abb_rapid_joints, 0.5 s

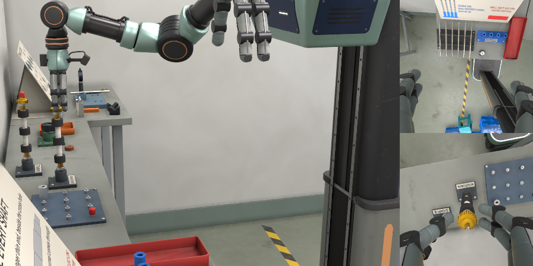R joints 26 38 78 35 -106 -91, 517 -495 1081, 0 0 -100, 12 99 0, 35, tips 0 -27 145, 12 26 147, -12 25 147. L joints 13 121 139 -59 77 -48, 316 326 1339, 0 0 -100, 0 -100 0, 126, tips 0 75 145, 12 -74 147, -12 -74 147. Torso joints 916. Base. Camera 574 1058 1436, -26 -92 -28, -96 27 0
T_ROB_R: MoveAbsJ [26.3,38.1,77.6,35.2,-106.1,-91.3], vmax, fine, tool0;
T_ROB_R: g_MoveTo 35.4;
T_ROB_R: Set_thumb [0.0,-27.1,145.4];
T_ROB_R: Set_index [11.5,25.6,146.9];
T_ROB_R: Set_middle [-11.5,25.4,147.0];
T_ROB_L: MoveAbsJ [12.8,120.8,138.9,-59.4,76.7,-48.3], vmax, fine, tool0;
T_ROB_L: g_MoveTo 126.1;
T_ROB_L: Set_thumb [0.0,75.1,145.4];
T_ROB_L: Set_index [11.5,-74.1,146.5];
T_ROB_L: Set_middle [-11.5,-74.1,146.5];
Set_torso [915.7];
Set_base [0.0,0.0,0.0];

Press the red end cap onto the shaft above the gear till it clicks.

T_ROB_R: MoveAbsJ [2.9,36.8,103.0,33.0,-88.5,-73.2], vmax, fine, tool0;
T_ROB_R: g_MoveTo 16.9;
T_ROB_R: Set_thumb [0.0,-17.2,145.5];
T_ROB_R: Set_index [11.5,16.2,146.6];
T_ROB_R: Set_middle [-11.5,16.3,146.3];
T_ROB_L: MoveAbsJ [12.6,121.0,138.7,-59.3,76.5,-48.6], vmax, fine, tool0;
Set_base [0.1,0.0,0.0];
